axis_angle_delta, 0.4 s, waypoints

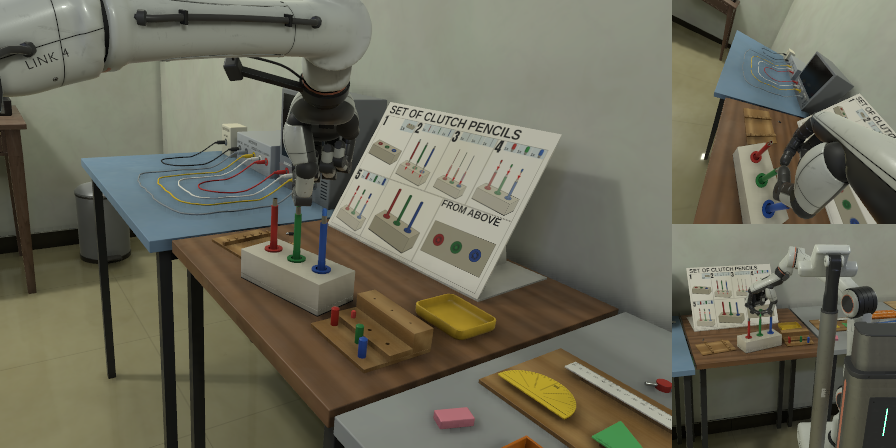R 488 326 143, -1 0 -100, 30 95 0, 0, tips 24 55 155, 27 77 157, 9 64 89, -14 61 80, -31 60 72. Camera 249 -454 388, 34 89 -32, 94 -34 6

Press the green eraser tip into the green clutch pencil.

position: 0.0 0.0 -0.1; gripper: 0.3; thumb: 0.0 -0.7 0.0; index: -0.1 0.8 0.0; middle: 0.0 -0.1 0.6; ring: 0.0 0.0 0.4; little: 0.0 -0.1 0.2
